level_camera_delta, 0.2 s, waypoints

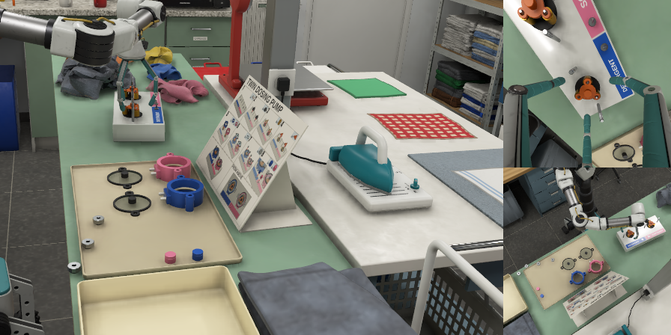R -338 646 1928, 0 100 0, 64 0 -76, 101, tips 0 -57 200, 50 29 200, -49 28 200. Base. Camera 752, 3 40 92, 100 -7 0

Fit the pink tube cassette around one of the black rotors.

R504464493501500500505t500497500i502501500m497502500 B500500500
